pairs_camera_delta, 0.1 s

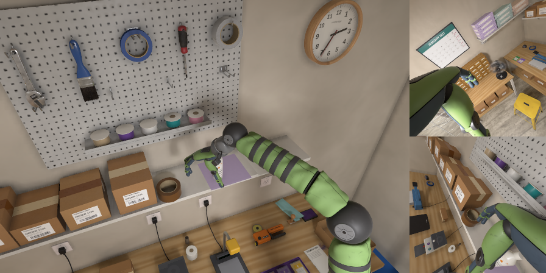R 1 154 971, 4 80 60, -87 -27 42, 118, tips 15 -28 141, 23 110 144, 6 110 144. L -45 636 69, 4 80 60, 98 -16 15, 118, tips 15 27 141, 23 -110 144, 6 -110 144. Camera 876, -3 -80 -60

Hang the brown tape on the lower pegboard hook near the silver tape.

R: position x=-51 y=+5 z=+41 rotation rx=+0.7 ry=+7.2 rz=+5.8 | L: position x=+0 y=+0 z=+0
